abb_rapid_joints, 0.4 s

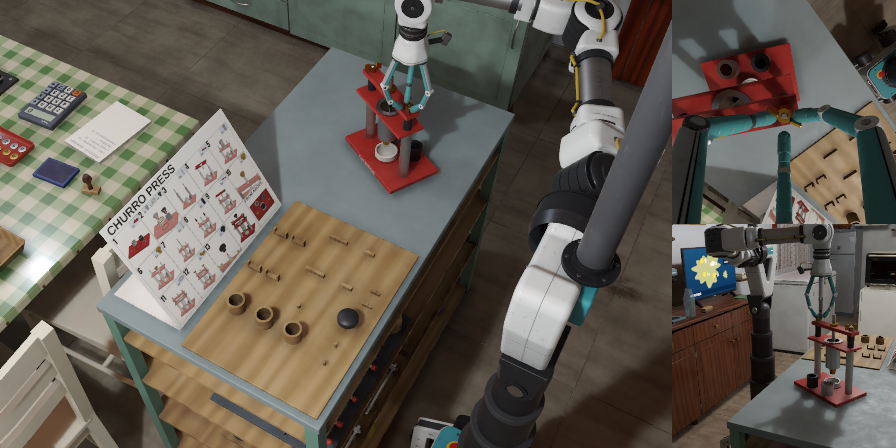R joints 121 72 -117 89 -81 93 87, 491 -441 264, 0 0 -100, -31 95 0, 20, tips 0 -16 198, 16 8 199, -12 7 198. Torso joints 459. Base. Camera -22 767 1461, 31 -54 -78, -87 -50 0
MoveAbsJ [121.3,71.8,-116.6,88.5,-81.0,93.4,86.6], vmax, fine, tool0;
g_MoveTo 20.0;
Set_thumb [0.0,-16.3,198.4];
Set_index [16.4,8.5,198.6];
Set_middle [-12.4,7.4,197.6];
Set_torso [459.2];
Set_base [0.0,0.0,0.0];

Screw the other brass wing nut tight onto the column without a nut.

MoveAbsJ [121.7,71.9,-117.6,87.1,-80.9,92.9,146.4], vmax, fine, tool0;
g_MoveTo 21.6;
Set_thumb [0.0,-17.8,199.4];
Set_index [14.4,8.5,198.6];
Set_middle [-14.7,8.5,198.9];
Set_torso [460.3];
Set_base [0.0,0.1,0.0];
